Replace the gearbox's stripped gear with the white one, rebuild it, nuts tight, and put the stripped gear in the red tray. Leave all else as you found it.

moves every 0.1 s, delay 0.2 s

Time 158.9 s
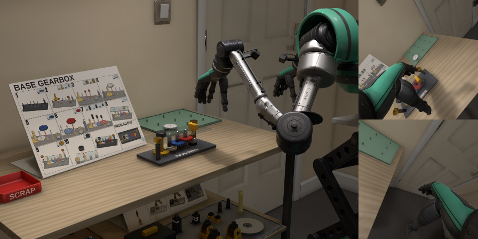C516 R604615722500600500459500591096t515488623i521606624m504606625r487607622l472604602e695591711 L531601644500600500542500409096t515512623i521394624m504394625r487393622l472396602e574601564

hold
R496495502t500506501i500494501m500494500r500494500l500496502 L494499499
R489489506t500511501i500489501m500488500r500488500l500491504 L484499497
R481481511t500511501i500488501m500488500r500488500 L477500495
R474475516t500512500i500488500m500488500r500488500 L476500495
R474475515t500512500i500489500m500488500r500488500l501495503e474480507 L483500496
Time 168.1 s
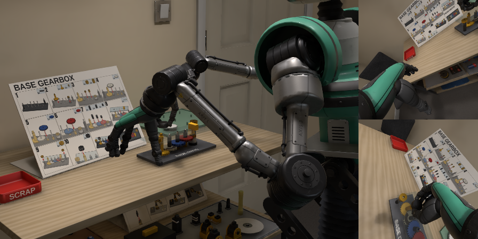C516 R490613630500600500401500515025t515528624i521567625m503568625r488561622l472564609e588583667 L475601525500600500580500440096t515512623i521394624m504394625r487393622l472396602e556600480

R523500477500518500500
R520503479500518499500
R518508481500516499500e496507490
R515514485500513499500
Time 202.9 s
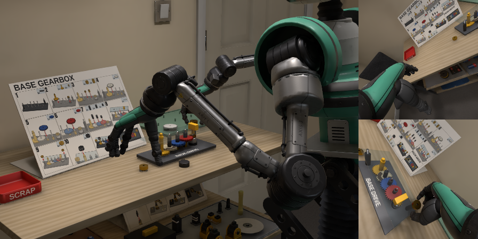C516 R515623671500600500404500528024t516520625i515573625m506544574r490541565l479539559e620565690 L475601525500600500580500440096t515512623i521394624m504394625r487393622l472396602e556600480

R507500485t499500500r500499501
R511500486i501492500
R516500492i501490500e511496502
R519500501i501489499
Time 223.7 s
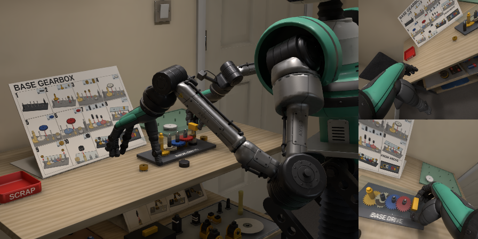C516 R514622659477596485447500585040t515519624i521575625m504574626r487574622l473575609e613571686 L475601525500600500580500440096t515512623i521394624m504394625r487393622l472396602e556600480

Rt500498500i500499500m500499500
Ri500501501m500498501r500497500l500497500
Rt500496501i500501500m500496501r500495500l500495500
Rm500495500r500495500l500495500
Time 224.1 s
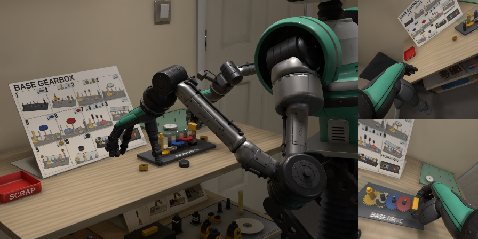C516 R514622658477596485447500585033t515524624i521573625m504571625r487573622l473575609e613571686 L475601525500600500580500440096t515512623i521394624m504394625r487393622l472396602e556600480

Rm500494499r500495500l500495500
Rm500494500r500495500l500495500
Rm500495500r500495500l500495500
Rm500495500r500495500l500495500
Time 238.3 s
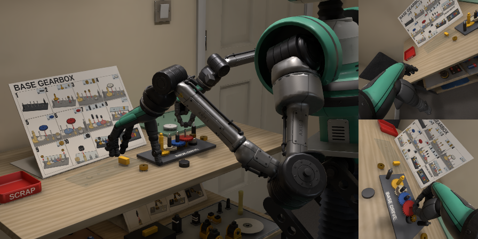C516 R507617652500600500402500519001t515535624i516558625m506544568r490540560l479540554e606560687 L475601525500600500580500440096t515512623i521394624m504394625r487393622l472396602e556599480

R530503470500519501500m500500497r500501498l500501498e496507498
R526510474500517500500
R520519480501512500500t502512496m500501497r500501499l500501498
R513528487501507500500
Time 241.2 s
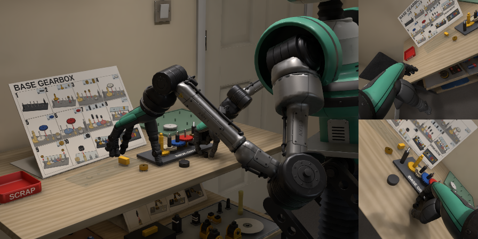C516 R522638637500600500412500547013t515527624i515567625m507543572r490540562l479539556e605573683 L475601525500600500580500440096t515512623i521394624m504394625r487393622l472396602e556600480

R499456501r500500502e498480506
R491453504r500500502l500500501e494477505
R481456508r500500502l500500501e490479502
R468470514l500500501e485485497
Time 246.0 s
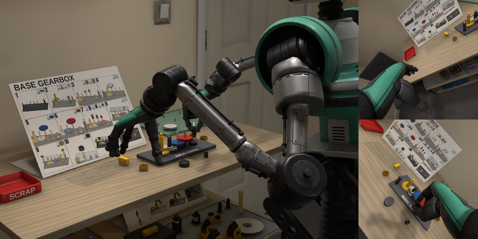C516 R513623631498600501412498548002t515534624i516557625m507544564r490541557l479541552e595565681 L475601525500600500580500440096t515512623i521394624m504394625r487393622l472396602e556599480

R501533500e501514496
R500526500
R500515500r500502499
hold
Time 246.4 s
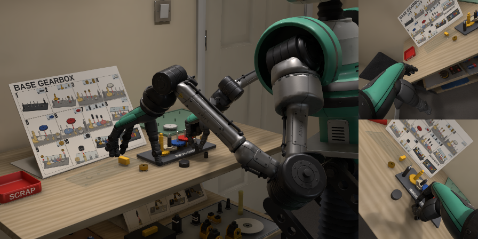C516 R513635631499600501412499548002t515534624i516557626m507545563r490542556l478542551e595571679 L475601525500600500580500440096t515512623i521394624m504394625r487393622l472396602e556600480

hold
hold
R500503499
R500506500499500501500
R500508500499500502500
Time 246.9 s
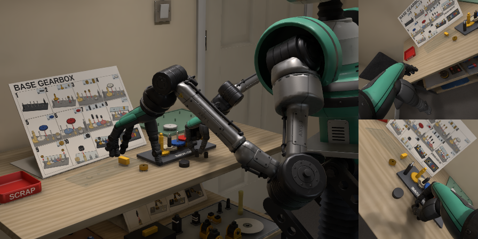C516 R513637631499600501412498548002t515534624i516557626m507545563r490543555l478542551e595572679 L475601525500600500580500440096t515512623i521394624m504394625r487393622l472396602e556600480

R500507501t502510498i502490497
R500505500t501503499i501497499
Rt500499500i500501500
Rt500499500
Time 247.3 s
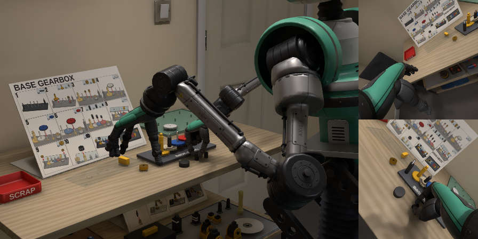C516 R513639631497600500412497548003t515533624i516558626m507545563r490543555l478542551e596574679 L475601525500600500580500440096t515512623i521394624m504394625r487393622l472396602e556600480

Rt500498500i499502500
Rt500498500i499502500
Rt500494500i499507500m500500502r500499501l500499501
Rt500494500i499508500m500500504r500499502
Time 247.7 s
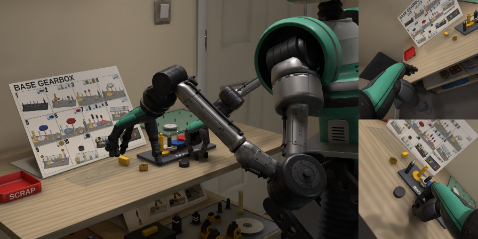C516 R513639631497600500412497548007t515531624i515560626m507545563r490543555l478542551e596574678 L475601525500600500580500440096t515512623i521394624m504394625r487393622l472396602e556600480

Rt500497500m500499504r500498506l500499504
Ri500502499m499499507r500499504l501499504
R500498500r500498507l501499506
R500490500m499501504r500499505
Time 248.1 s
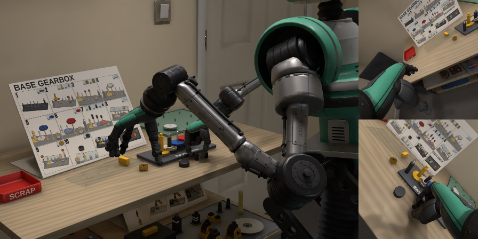C516 R513639631497600500412497548014t515527624i515567626m507544568r490541560l478540554e596574678 L475601525500600500580500440096t515512623i521394624m504394625r487393622l472396602e556600480

R498481501500499500500m500500502r500499505l500499504
R491475505500495500500m500500502r500500502l500500502
R483473509500490499500e498480506
R476474512500486499500m500500502e497478506
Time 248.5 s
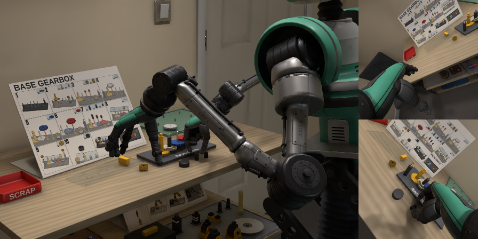C516 R511632632497600500410497544013t515527624i515567625m506544572r490540566l478539559e596571680 L475601525500600500580500440096t515512623i521394624m504394625r487393622l472396602e556600480

R472474514500484499500e496479504
R471476515500483499500e495482502
R471475514500483499500
R474481513500484499500
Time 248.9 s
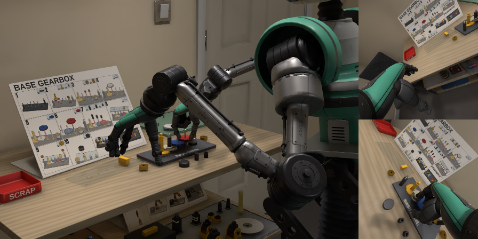C516 R501622637499600500403499525013t515527624i515567625m506543574r490540566l479539559e594563681 L475601525500600500580500440096t515512623i521394624m504394625r487393622l472396602e556600480

R477488511500486500500
R485502507500492500500
R494513503500497500500
R500513501
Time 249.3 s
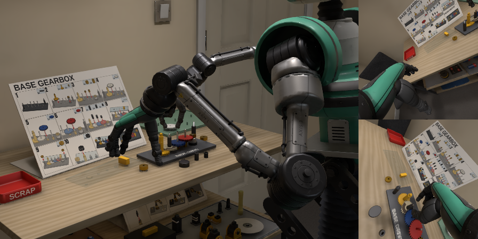C516 R492618642500600500400500507013t515527624i515567625m506543574r490540566l479539559e591559680 L475601525500600500580500440096t515512623i521394624m504394625r487393622l472396602e556600480

hold
hold
R500500500
R500502500
R500508500
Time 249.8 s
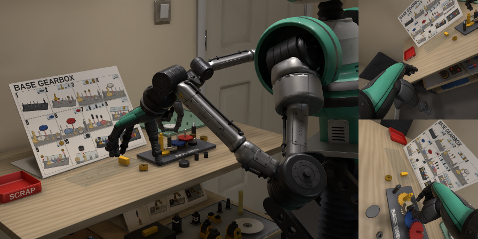C516 R492621642500600500400500506013t515527624i515567625m506543574r490540566l479539559e591561680 L475601525500600500580500440096t515512623i521394624m504394625r487393622l472396602e556600480

R500514500
R500517500
R500516500e499504498
R501510499
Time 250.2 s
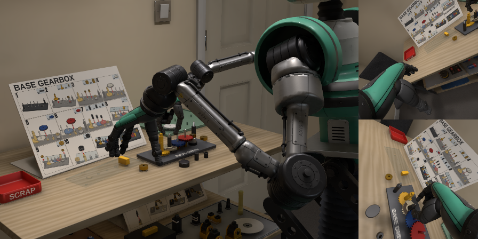C516 R492625642500600500400500506013t515527624i515567625m506543574r490540566l479539559e591563679 L475601525500600500580500440096t515512623i521394624m504394625r487393622l472396602e556600480

hold
R500500500
Rt501502500i500499500
Rt500505500i500497500
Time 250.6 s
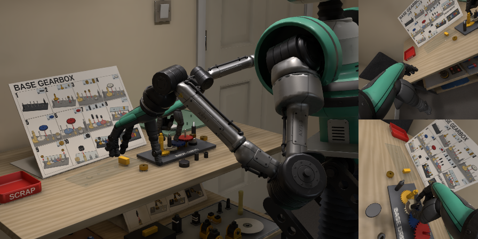C516 R492628642500600500400500506013t515527624i515567625m506543574r490540566l479539559e591564679 L475601525500600500580500440096t515512623i521394624m504394625r487393622l472396602e556599480

hold
Rt500504500i500497500
Rt500504500i500497500
Ri500497500
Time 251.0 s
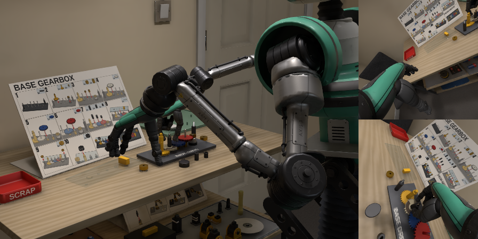C516 R492628642500600500400500506008t515531624i515565625m506544574r490540566l479539559e591564679 L475601525500600500580500440096t515512623i521394624m504394625r487393622l472396602e556599480

Rt500504500i500496500
Rt500504500i500496500
Rt500499500i500496500
Rt500502499i500499499
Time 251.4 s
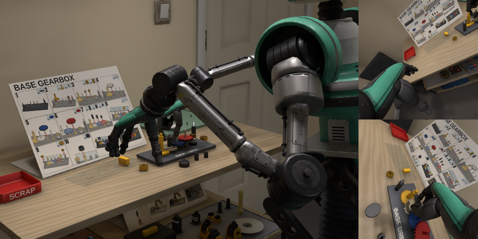C516 R492628642500600500400500506003t515534625i515561625m506544574r490540566l479539559e591564679 L475601525500600500580500440096t515512623i521394624m504394625r487393622l472396602e556600480

Rt501507498i501495498m500500499r500500499l500500499
Rt501513496i501491497m500500497r500500497l501500497
R500498500t501514496i502489497
R500488500t501513496m500500497r500500497
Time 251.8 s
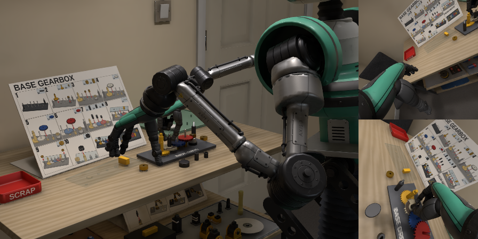C516 R492628642500600500400500506002t515535624i516559625m506544573r490540565l479539558e591564679 L475601525500600500580500440096t515512623i521394624m504394625r487393622l472396602e556600480

R500477500m500500497r500500497l501500498
R500470500m500500497l500500498
R501470499m500500497r500500497l500500498
R506475494500505501500m500500497r500500497l500500498
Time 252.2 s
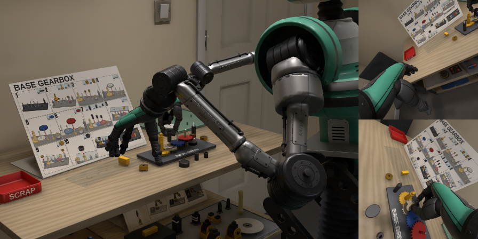C516 R492621642500600500400500506001t515536624i516559625m506544569r490540561l479539555e591561680 L475601525500600500580500440096t515512623i521394624m504394625r487393622l472396602e556599480

R512481489500510501500
R518489483501515501500t502512496i501489496m500500497r500501498l500501498e499494501
R522495479501519500500
R522501478500520500500m500500497r500501498
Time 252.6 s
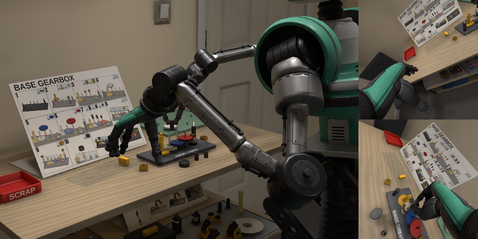C516 R497613637498600501402498522001t515536624i516559625m506544566r490540558l479540553e592558681 L475601525500600500580500440096t515512623i521394624m504394625r487393622l472396602e556600480

R520506481500520500500
R517514484500515500500m500501498r499501499l500501499
R514523486500510500500
R508532491500505500500e496514493
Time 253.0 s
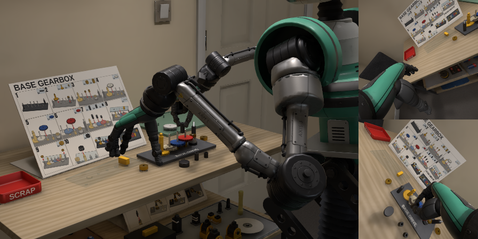C516 R504615630498600501410498544001t515536624i516559625m506544563r490541557l479541552e589560679 L475601525500600500580500440096t515512623i521394624m504394625r487393622l472396602e555600480

R504537496r500502499e498515494
R501536499e499514495
R501531500
R500518500
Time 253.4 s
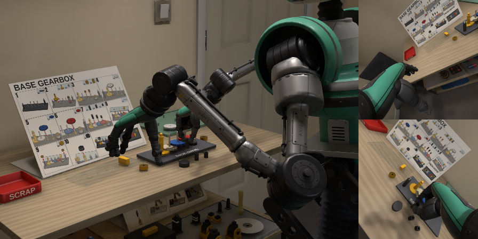C516 R506629628498600501412498548001t515536624i516559625m506545563r490543556l478541551e588566676 L475601525500600500580500440096t515512623i521394624m504394625r487393622l472396602e556600480

hold
hold
hold
R500503500500500499500
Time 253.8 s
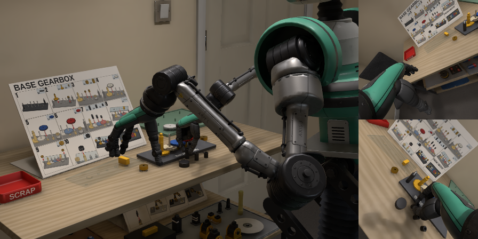C516 R506634628498600501412498548001t515536624i516559625m506545563r490543556l478541551e588569675 L475601525500600500580500440096t515512623i521394624m504394625r487393622l472396602e555600480

R500506500
R501508499500501498500
R501507500t501509497i501491497
R500504500499500499500t500503499i500497499
Rt500499500i500501500
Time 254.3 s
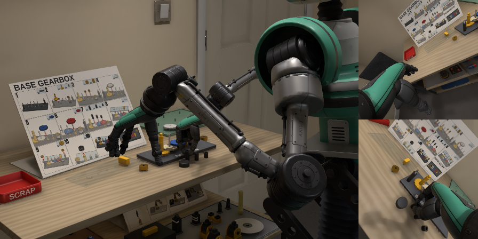C516 R506636628500600501412499548001t515536624i516559625m506545563r490543556l478541551e588570674 L475601525500600500580500440096t515512623i521394624m504394625r487393622l472396602e555600480

Rt500499500i500502500
Rt500498500i500502500
Rt500498500i499502500
Rt500494500i499505500m500500502r500499501l500499501
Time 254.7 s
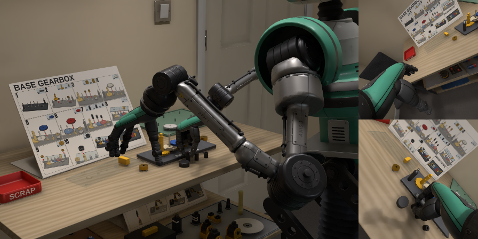C516 R506637628500600500412500548004t515534624i516561625m506545563r490543556l478541551e588570675 L475601525500600500580500440096t515512623i521394624m504394625r487393622l472396602e556600480

Rt500494500r500499502l500499504
Ri500503500m500499507r500498506l500499503
Rm500497506r500499504l501499506
R500498500m500499507r500497504
